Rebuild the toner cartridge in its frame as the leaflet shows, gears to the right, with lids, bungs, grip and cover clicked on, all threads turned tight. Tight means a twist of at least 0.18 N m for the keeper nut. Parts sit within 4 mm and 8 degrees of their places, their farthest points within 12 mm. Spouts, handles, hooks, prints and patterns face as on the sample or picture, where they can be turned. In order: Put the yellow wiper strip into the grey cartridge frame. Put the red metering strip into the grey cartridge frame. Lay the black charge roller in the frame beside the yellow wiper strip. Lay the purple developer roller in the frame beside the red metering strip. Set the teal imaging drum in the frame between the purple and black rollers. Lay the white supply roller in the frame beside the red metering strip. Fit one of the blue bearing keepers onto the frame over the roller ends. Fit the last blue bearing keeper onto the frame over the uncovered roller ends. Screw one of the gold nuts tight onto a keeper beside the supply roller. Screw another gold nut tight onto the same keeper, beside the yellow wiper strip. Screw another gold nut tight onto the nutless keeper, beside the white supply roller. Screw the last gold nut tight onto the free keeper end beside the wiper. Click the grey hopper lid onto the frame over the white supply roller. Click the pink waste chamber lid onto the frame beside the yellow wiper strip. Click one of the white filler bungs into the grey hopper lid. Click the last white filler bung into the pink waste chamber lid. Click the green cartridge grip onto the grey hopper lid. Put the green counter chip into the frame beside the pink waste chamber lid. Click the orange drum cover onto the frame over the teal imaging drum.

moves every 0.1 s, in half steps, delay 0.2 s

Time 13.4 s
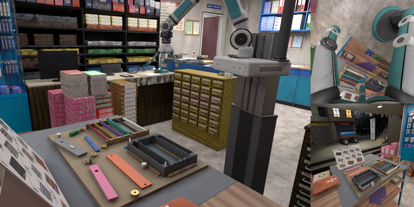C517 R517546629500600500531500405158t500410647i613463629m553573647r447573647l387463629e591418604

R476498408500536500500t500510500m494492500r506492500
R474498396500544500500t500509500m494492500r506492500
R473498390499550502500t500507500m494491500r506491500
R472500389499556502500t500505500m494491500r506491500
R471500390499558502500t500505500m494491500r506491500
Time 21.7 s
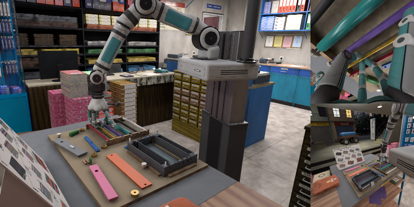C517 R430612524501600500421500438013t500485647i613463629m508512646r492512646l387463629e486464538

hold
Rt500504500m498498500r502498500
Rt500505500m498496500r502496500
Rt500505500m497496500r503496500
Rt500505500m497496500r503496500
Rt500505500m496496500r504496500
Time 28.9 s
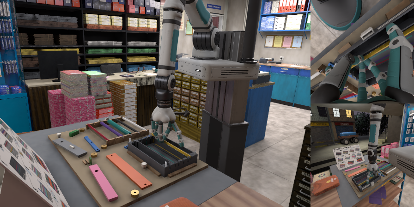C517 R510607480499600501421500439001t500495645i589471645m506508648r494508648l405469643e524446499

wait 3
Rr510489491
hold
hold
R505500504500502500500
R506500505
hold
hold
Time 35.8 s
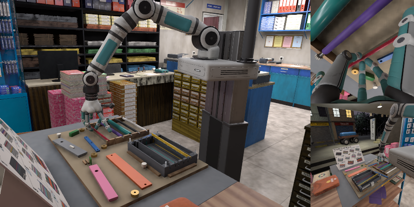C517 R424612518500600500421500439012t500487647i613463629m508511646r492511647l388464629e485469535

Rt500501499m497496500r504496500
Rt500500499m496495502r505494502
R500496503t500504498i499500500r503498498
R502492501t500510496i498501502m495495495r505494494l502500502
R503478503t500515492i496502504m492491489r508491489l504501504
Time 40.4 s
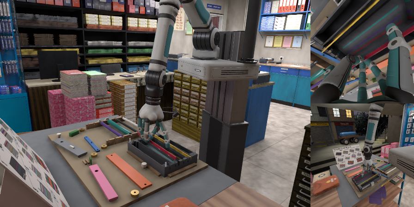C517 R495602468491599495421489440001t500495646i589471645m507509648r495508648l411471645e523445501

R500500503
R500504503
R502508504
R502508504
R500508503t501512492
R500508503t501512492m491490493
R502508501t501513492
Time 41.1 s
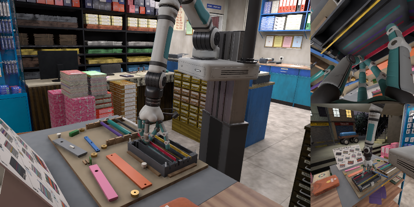C517 R495603468491599495421490440001t500495646i589471645m507509648r495508648l411471645e522446501

R502508501t501512493
R502508501t501512492m491490492
R500508503t501513492
R502506504t502513492
Rt502513492m493492494
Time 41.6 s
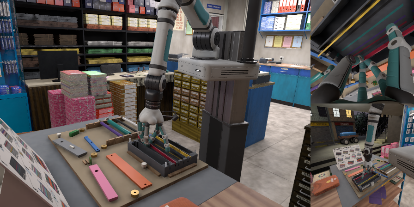C517 R495606468491599495421489440001t500495646i589471645m507509648r495508648l411471645e521448499

R500498503500500500500t502513492
Rt502513492
Rt502513492m491490493
Rt502513492m492492495
Rt502512492m491491493
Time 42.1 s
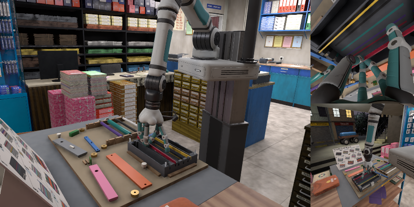C517 R494606468491599494421489440001t500495646i589471645m507509648r495509648l411471645e521448499

Rt502513492m492492494
R503500503t502513492m491490493
R503500505t502512492m492492494
R505500507500502500500t502513492m493492494
Rt502512492m492491493
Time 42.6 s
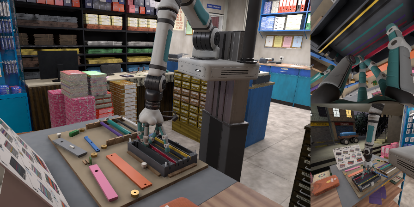C517 R495606468491599494421489440001t500495646i589471645m507509648r495509648l411471645e521448499

Rt502512492m491487490
Rt502512492m490487490
Rt502512492
Rt502513492r511485488
Rt502513492m489488490
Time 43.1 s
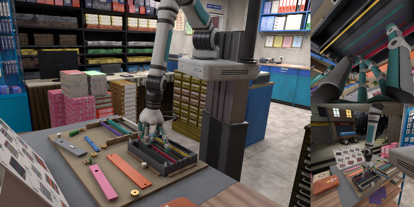C517 R495606468491599494421489440001t500495646i589471645m507508648r495508648l411471645e521448499

Rt502513492
Rt502513492r510486489
Rt502513492
R502498501t502513492
Rt502513492r510485489
R499498502t502512492m489488490
Rt502512492
Rt502512492
Rt502512492m488488490
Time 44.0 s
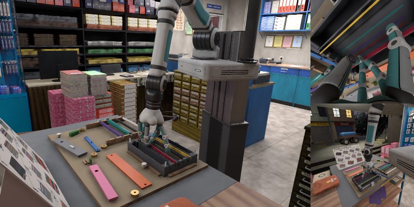C517 R495606468491599494421489440001t500495646i589471645m506508648r495508648l411471645e521448499

Rt502512492
Rt502512493
Rt502512493r509485490
Rt502512493
Rt502511493m489490491r509486490
Rt501505497m495495496r504494496
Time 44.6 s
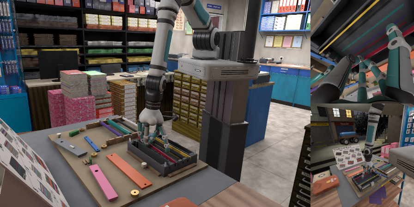C517 R495606468491599494421489440001t500495646i589471645m506508647r494508648l411471645e521448499

Rt500499500m501500500r500500499
Rr500501500
Rm500501500
Rt500500499m500501500r500501500
Rt500498499m501502499r499501499
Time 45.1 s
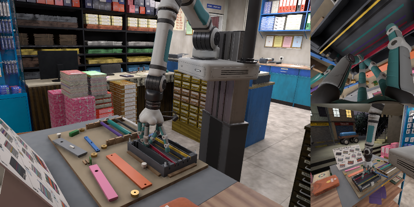C517 R495606468491599494421489440004t500493647i589471645m507509648r493509648l411471645e521448499

Rt500493499i504499498m503504499r497503499l496499498
Rt500493500i513496492m501502499r498502499l486496492
Rt500495501i513496492l484495491
Ri513496492l485495490
R503484503i511496492l489496491
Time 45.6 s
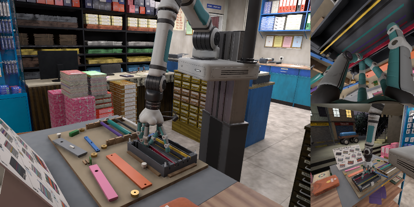C517 R495606468491599494420489440012t500487646i593470643m509512647r492512647l407470643e521448499

R503466505501498498500i509497493l492497493
R513460527502498494500i507498494
R524468558505500491500m500499500
R533480578506500490500i503499497
R536492581506498490500
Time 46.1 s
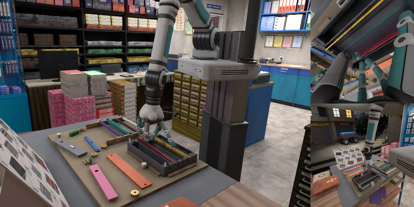C517 R496601470492600495421491440014t500485647i610464632m509512647r491512647l388464630e523444502

R529504562504498493500
R517512536503500497500r500499500
R507512517
R502508507501500498500
hold
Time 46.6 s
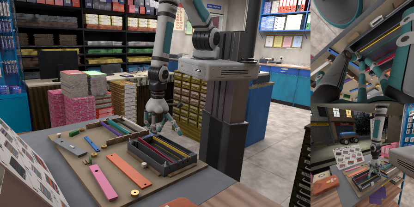C517 R503600487499600499421499439013t500485647i613463629m509511647r491512647l388463629e522440508

hold
hold
hold
hold
R502508504
R502518507
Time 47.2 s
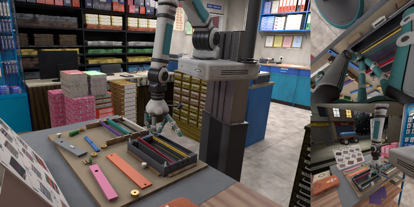C517 R503601487500600500421500439013t500485647i613463629m509511647r491511647l388463629e521440508

R500522506
R502518504
R503510505
hold
R506498505
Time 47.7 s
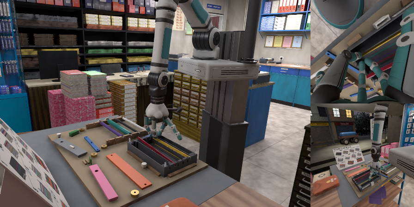C517 R503606488500600500421500439013t500485647i613463629m509511647r491511647l388463629e519444506

R506498505
hold
R502496504
R500488503
R500478503
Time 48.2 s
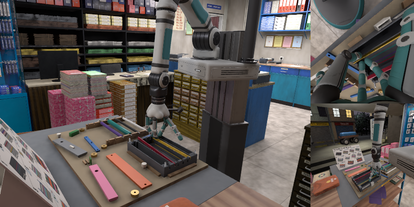C517 R504606488500600500421500439013t500485647i613463629m509511647r491511647l388463629e519444505

R502476501
R502480501
R500488503
R500492503
hold
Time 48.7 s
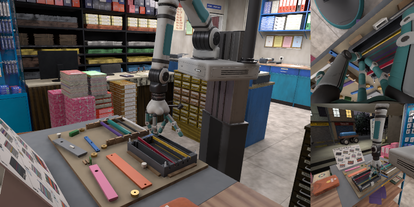C517 R504602488500600500421500439013t500485647i613463629m509511647r491511647l388463629e521441508

hold
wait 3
R499480502
R491464495
R468468475
R443486456
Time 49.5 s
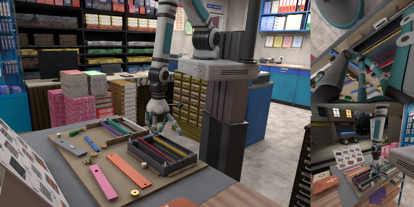C517 R504600488500600500421500439013t500485647i613463629m509511647r491511647l388463629e522439509

R431502448
R435512452
R461520472
R487524491
R500516500
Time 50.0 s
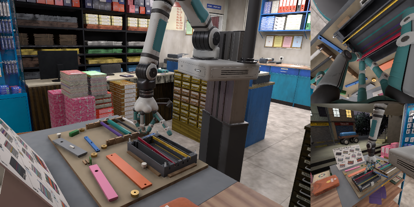C517 R490597477500600500421501439013t500485647i613463629m509511647r491511647l388463629e519442508

R502508501
hold
hold
hold
hold
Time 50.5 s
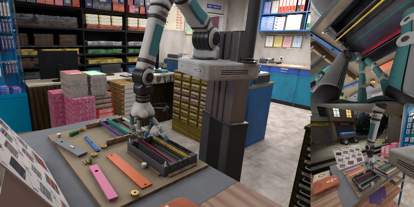C517 R488601476500600500421500439013t500485647i613463629m509511647r491511647l388463629e516445506

hold
R500508503
R500518503
R500522503
R500518503
R499510502
R496502499
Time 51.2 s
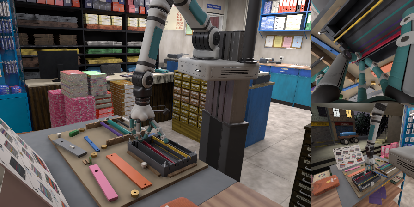C517 R488605476500600500421500439013t500485647i613463629m509511647r491511647l388463629e515448505

R494498498
R496498499
hold
R502496501
R503488503
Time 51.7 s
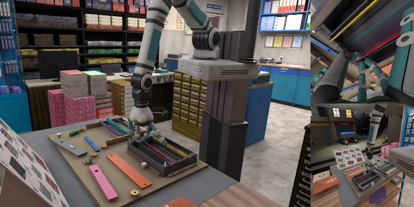C517 R487606475500600500421500439013t500485647i613463629m509511647r491511647l388463629e514450504

R503478503
R502476504
R500480503
R500486503
R502492501
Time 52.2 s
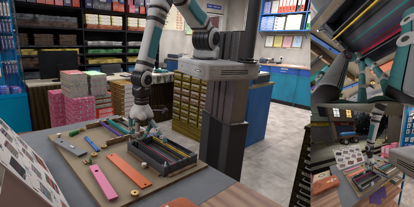C517 R487603475500600500421500439013t500485647i613463629m509511647r491511647l388463629e515447505

hold
hold
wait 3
R499478507t500497500m502503500r498503500
R496462517t500495500m503505500r497505500
R484468547
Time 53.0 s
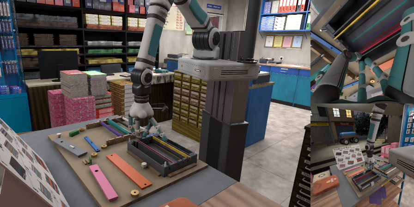C517 R487601475500600500421500439013t500485647i613463629m509511647r491511647l388463629e516446506

R472484579
R462494599
R458498604
R458498604
R461498606
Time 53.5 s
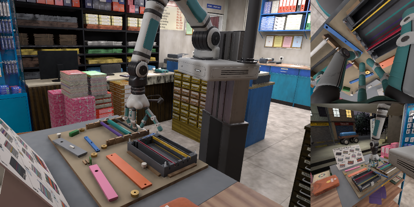C517 R481596490500600500421500439023t500480647i613463629m512516647r488516647l388463629e513440516

R461498606
R460500605
R458504604
R461514601
R471538580
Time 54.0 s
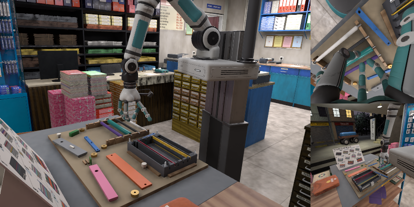C517 R469596517500600499421500439024t500480647i613463629m512516647r488516647l388463629e505439533

R480560554
R489556528
R498540511
R503520503
R502510501
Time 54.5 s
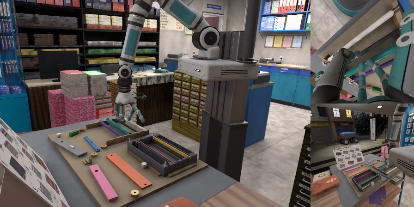C517 R462607535501600500421500439024t500480647i613463629m512516647r488516647l388463629e495448542

hold
hold
hold
hold
hold
hold
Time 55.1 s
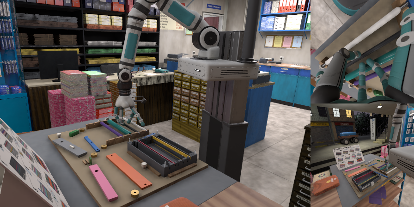C517 R462610536500600500421500439024t500480647i613463629m512516647r488516647l388463629e493450542

hold
R503498500
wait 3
R502504501
R502510501
R502512501
R500510503
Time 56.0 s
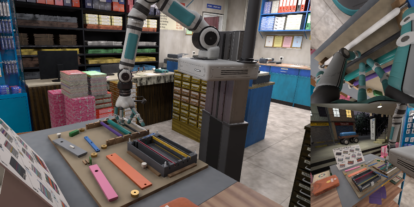C517 R462611535500600500421500439024t500480647i613463629m512516647r488516647l388463629e493450542

hold
R503502503
hold
hold
Rt500502500m499498500r501498500
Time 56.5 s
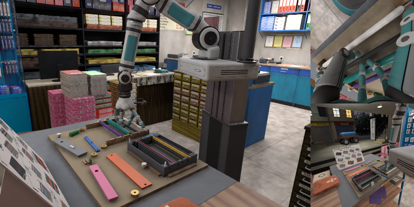C517 R462613535500600500421500439024t500480647i613463629m512516647r488516647l388463629e491452542

Rt500505500m497496500r503496500
Rt500505500m497496500r503496500
Rt500505500m497495500r504495500
Rt500505500m496495500r504495500
Rt500505500m496495500r504495500
R502498501t500503498m498497498r502497498
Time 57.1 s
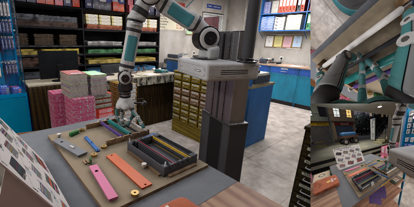C517 R462613535500600500421500439013t500486647i613463629m509512647r491512647l388463629e491453542

Rt500509494i497501503m495493494r505493494l504501503
Rt500514490i495502504m493489491r508489491l506502505
Rt500516490i494502505m492489491r508489491l506502505
Ri494502505m493489493l506502505
R502494501i494502505r507489493l506502505
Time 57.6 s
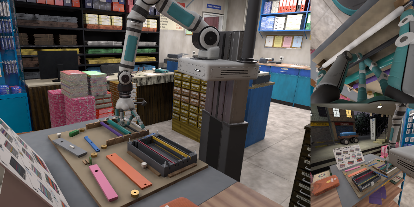C517 R462613535500600500421500439009t500487646i609465632m507510646r493510646l392465633e491453542

R502488501i494502504l506502504
R502472501i494502504l506502504
R505454497501500498500i494502504l506502504
R519440474503500497500i494502504l506502504
R539442449505500494500i494502504l507502504
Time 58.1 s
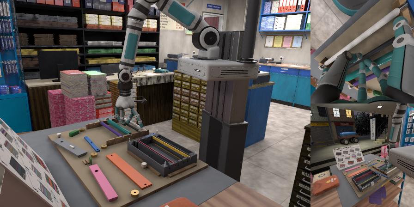C517 R462609535500600500421500439008t500488646i601467638m507510646r493510646l400467639e493450542

R557462425507500492500i494502504l506502503
R566486411506500490500i494502503r506488493
R570498407506500490500i494502503l504502502
R570500407506500490500
R570500410508500488500
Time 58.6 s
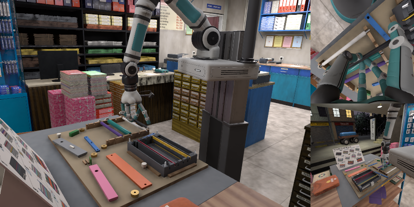C517 R475599518507600506421509439008t500487646i592470644m507510646r493510647l408470644e503442531

R568498408508500488500
R570498407505500488500
R570498407505500488500
R568500408506500490500
R567500407506500490500
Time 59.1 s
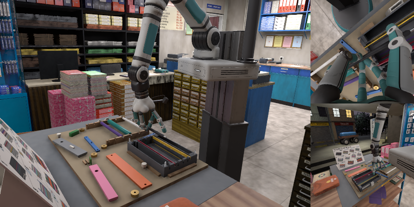C517 R494599493516598513422521440008t500487646i589471645m507510646r493510647l411471645e512444513

R566500411503500490500
R559504422502500491500
R537516450502500494500m495489493r506488492
R515526479
R503522497
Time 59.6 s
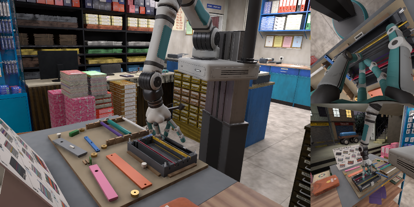C517 R511601470523595519425530442008t500487646i589471645m507510646r493510647l411471645e522449498

R502510501
hold
hold
hold
hold
hold
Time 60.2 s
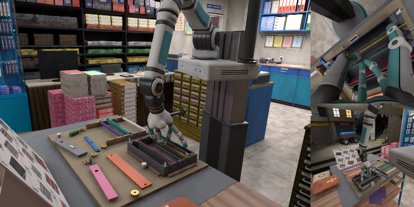C517 R512605469524595519425531442008t500487646i589471645m507510646r493509646l411471645e522453494

R500500503
R502504504
R502506504
R500506503
R500508503
R502508504
R503508503
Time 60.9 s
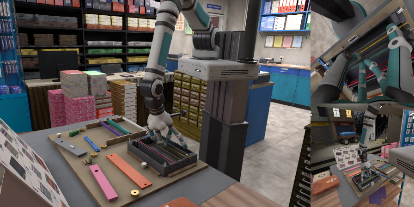C517 R512606469524595519425531442008t500487646i589471645m507510646r493509646l411471645e522454494

R502506501
R502504501
R500502503
hold
hold
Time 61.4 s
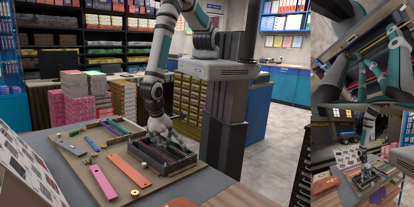C517 R512609469524595519425531442008t500487646i589471645m507510646r493509646l411471645e521456493

Rm496488493r505488493
hold
Rt500512493m497491495r503491495
Rt500504498m499497498r501497498
Rt500499500m500501500r500501500
hold
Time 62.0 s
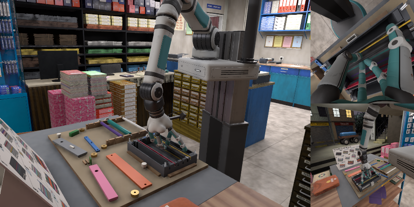C517 R512609469524595519425531442008t500487646i589471645m507509646r493510647l411471645e521457493

Rt500499500r499500500
Rt500498500m501500499r499500499
Rt500496500m502501499r498501499
Rt500491500i508497496m505505499r495505499l492497496
Rt500488501i513496492m505506500r495506500l485495491
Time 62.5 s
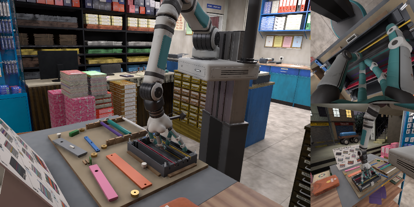C517 R512609469524595519425531442012t500487646i589471645m508512647r492512647l411471645e521457493

Rt500488502i516495490l482494488
Rt500489503i513496491
Rt500499501i510497493l490497492
R502494504t500501501i508497494l494498495
R500476506
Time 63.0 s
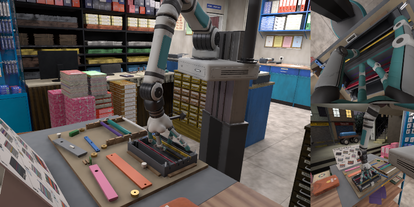C517 R512609469524595519425531442029t500476646i604466636m513517646r487518646l394466635e521457493

R492458509499500502500t500501500i503499497l498499498
R464460530496500505500t500501500
R435472555495500506500t500501500
R416484570493500508500t500501500i503499497
R409494575493500508500
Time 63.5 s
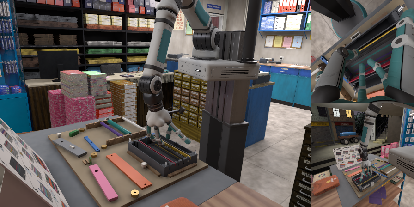C517 R509603471523596518424529441029t500477647i611464631m513518646r487518647l388464630e521451497

R409498575494500510500
R409498575492500512500
R409498575492500512500
R409498575492500512500
R409498575492500512500
